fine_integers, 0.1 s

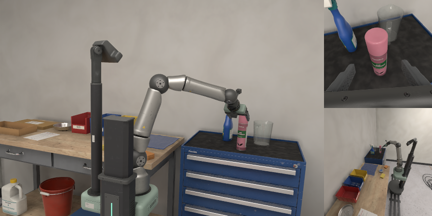R 457 -444 1166, 78 -18 -60, -22 -98 0, 92. Base. Camera -1157 -579 1446, 93 35 -15, 35 -93 3
45728,-44373,116618,27071,-3005,13499,9154,0,0,0

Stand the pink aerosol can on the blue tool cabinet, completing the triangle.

44554,-44154,117612,27103,-2993,13479,9154,-3,9,0
